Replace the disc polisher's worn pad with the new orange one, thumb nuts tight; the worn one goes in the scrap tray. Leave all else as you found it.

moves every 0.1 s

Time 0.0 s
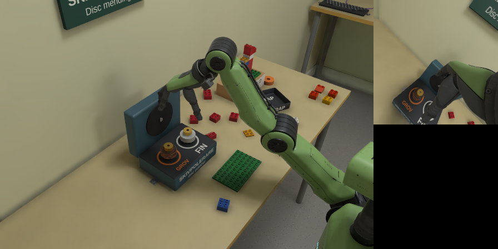C540 R497649439500600500409500542096t515488623i521606624m504606625r487607622e566656424

hold
R500499500
R500496500e500496500
R500491500e499492500
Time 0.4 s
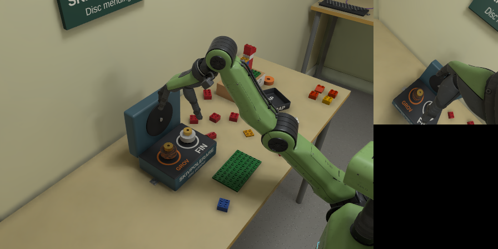C540 R497648439500600500409500542096t515488623i521606624m504606625r487607622e566655424

R500487500e499487500
R500483500e500483500
R500479500e501478499
R500475500e504473498
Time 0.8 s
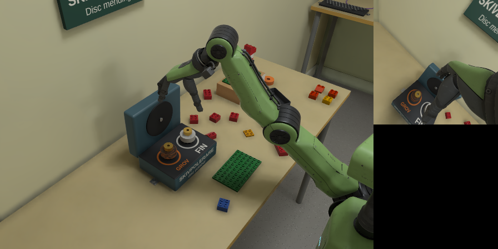C540 R497640440500600500409500542096t515488623i521606624m504606625r487607622e566648424

R500472499e508468496
R499473499e507469496
R499474500e504473498
R499475500e502475499
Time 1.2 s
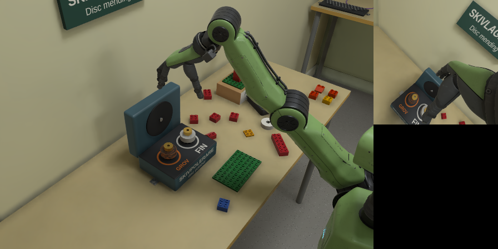C540 R497629439500600501409499542096t515488623i521606624m504606625r487607622e568636422

R499476500e500477500
R499475500e501476499
R499476500e501477500
R499476500e501477500
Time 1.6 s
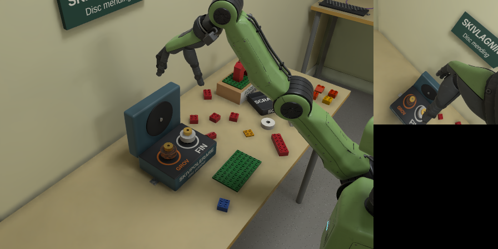C540 R497619439499600501409499542096t515488623i521606624m504606625r487607622e568625422

R499476500e500477500
R499476500e501477500
R499476500e501477500
R499476500e501477500
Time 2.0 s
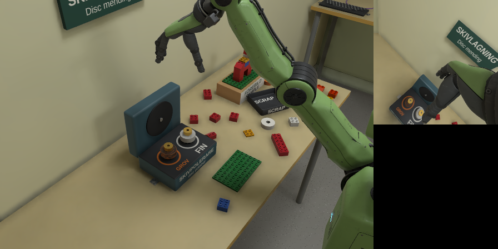C540 R497609439499600501409499542096t515488623i521606624m504606625r487607622e568615422

R499476500e501477500
R500476500e500477500
R500476500e500477500
R499477500e499478500
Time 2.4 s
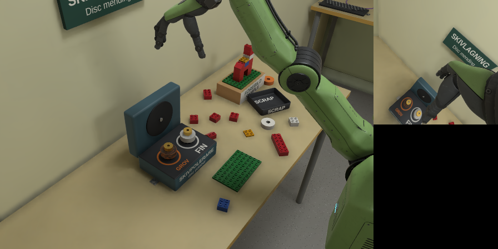C540 R497599439500600501409499542096t515488623i521606624m504606625r487607622e568605422

R499476500e500477500
R499475500e501476500
R500475500e501476500
R500477500e499478500
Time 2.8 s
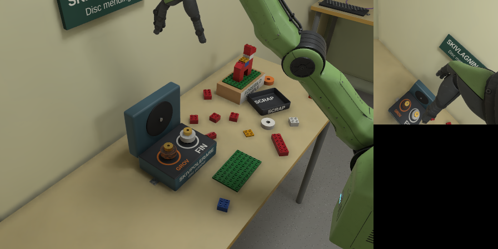C540 R497590439499600501409499542096t515488623i521606624m504606625r487607622e568595422

R499476500e500477500
R499476500e501477500
R499476500e500477500
R499479500e497481502
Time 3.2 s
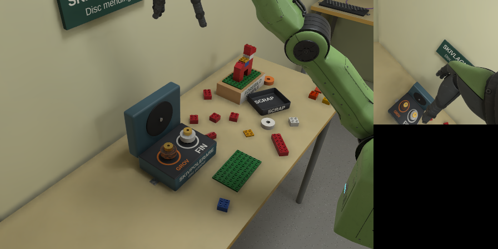C540 R497579439500600501409499542096t515488623i521606624m504606625r487607622e568586422

R499483500e490490505
R500487500e492493504
R500491500e497494502
Re500496500
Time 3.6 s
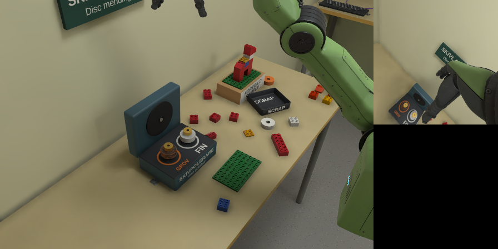C540 R497574439500600500409500542096t515488623i521606624m504606625r487607622e565581424

hold
R500500500
hold
hold
hold
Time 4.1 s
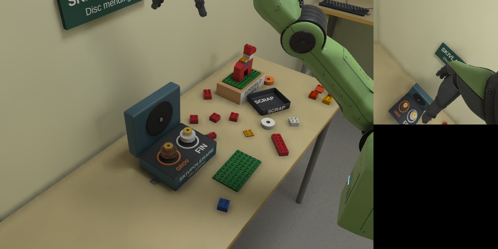C540 R497574439500600500409500542096t515488623i521606624m504606625r487607622e565581424

B494500502
B482500507
B466500513
B453499518
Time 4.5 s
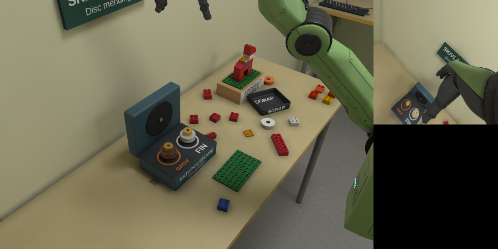C540 R501575435501600500409501540096t515488623i521606624m504606625r487607622e571581420

B445499520
B445499519
B451499517
B463499514
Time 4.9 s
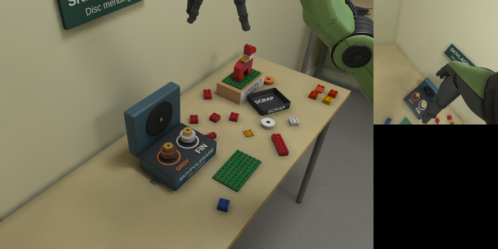C540 R518573419500600500407500536096t515488623i521606624m504606625r487607622e589581407

B478500508
hold
hold
hold
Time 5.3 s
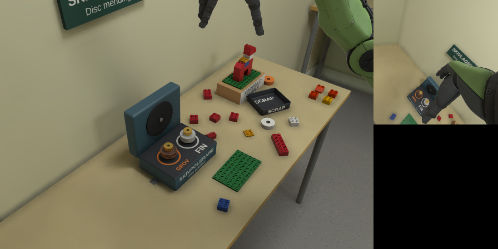C540 R523574414500600500406500534096t515488623i521606624m504606625r487607622e593581405

hold
hold
hold
hold
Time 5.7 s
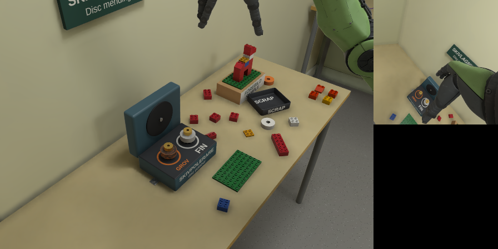C540 R523574414500600500406500534096t515488623i521606624m504606625r487607622e593581405

hold
hold
hold
Rm500499500
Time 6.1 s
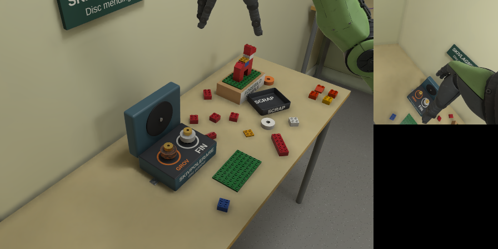C540 R523574414500600500406500534096t515488623i521606624m504606625r487607622e593581405

Ri498500500m500488501r500494501
Ri496500500m500457488r500467498
Ri495500500m502443464r502439474
Rm502458455r502446453
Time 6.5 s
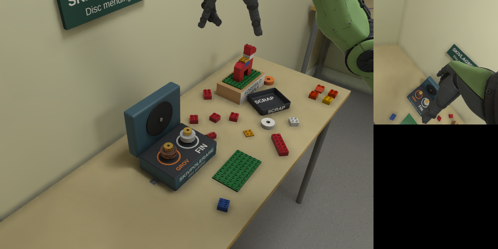C540 R523574414500600500406500534081t515488623i517606624m504562611r486568617e593581405

Ri498500500m502482467r504473451
Rr501493474
Rm500498493
Rr500500495
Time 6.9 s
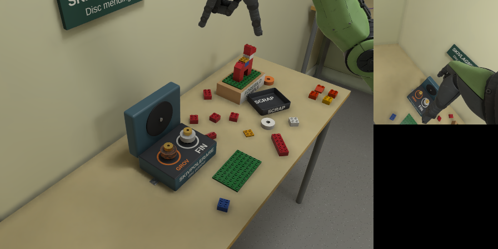C540 R523574414500600500406500534072t515488623i515605624m506544577r490539570e593581405

R496503502499500501500t500507501i500493501m500500497r500501496
R488510505498501503500t500512501i500489501
R480519509497502504500t500513501i500487501
R474528513496503506500t500512500i500486500
